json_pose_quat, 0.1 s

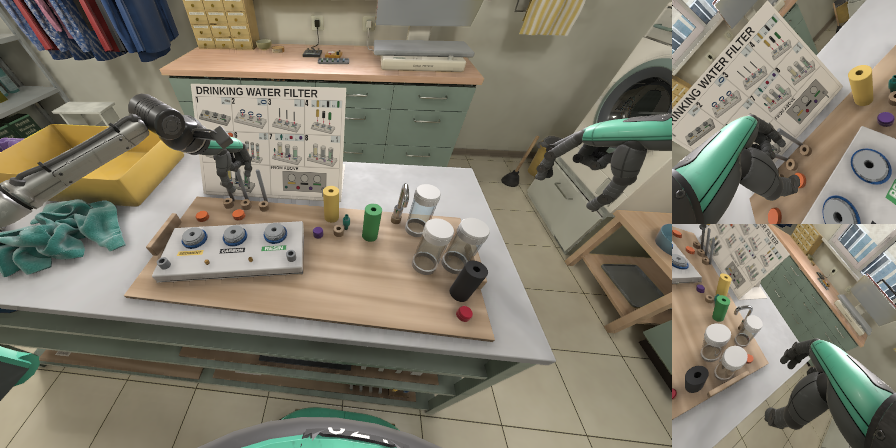R 472 -326 1121, 2 1 -100, 86 51 2, 68, tips 15 5 124, 24 89 125, 6 89 125, -10 40 66, -22 39 60. L 559 302 1012, -1 0 -100, -97 24 0, 30, tips 15 -17 124, 15 -79 125, 6 -44 75, -10 -40 66, -22 -39 59. Base. Head 7 45. Camera 100 10 1390, 67 9 -74, 12 -99 -1
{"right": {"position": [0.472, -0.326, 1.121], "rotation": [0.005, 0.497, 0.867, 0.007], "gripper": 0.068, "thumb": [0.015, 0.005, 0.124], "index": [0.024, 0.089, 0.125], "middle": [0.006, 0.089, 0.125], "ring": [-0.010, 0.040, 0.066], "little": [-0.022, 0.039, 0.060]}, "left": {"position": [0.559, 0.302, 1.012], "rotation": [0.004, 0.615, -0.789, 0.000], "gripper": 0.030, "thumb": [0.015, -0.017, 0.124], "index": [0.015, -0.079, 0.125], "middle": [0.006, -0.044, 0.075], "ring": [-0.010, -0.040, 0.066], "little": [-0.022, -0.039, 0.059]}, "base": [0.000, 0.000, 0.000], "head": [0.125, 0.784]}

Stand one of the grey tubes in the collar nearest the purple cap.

{"right": {"position": [0.472, -0.326, 1.122], "middle": [0.006, 0.088, 0.125], "ring": [-0.010, 0.041, 0.065], "little": [-0.021, 0.039, 0.060]}, "left": {"position": [0.602, 0.294, 1.024], "rotation": [0.002, 0.629, -0.777, 0.001], "gripper": 0.018, "thumb": [0.015, -0.023, 0.124], "index": [0.015, -0.070, 0.125], "ring": [-0.010, -0.041, 0.065], "little": [-0.021, -0.039, 0.059]}}
